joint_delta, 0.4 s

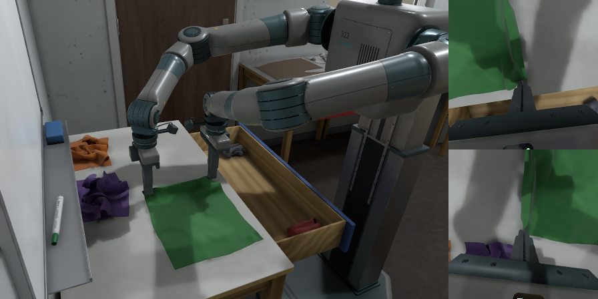R joints 81 20 -106 68 -93 72 -128, 712 -157 822, 0 -5 -100, 3 100 -5, 2. L joints 82 -5 -111 88 81 -67 96, 493 -163 822, 0 -5 -100, -1 -100 5, 1. Torso joints 760. Base. Camera 911 714 1469, -40 -77 -49, -90 44 5

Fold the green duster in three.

R530511507527514527509498 L531507522525525479506499 T463 B500500500
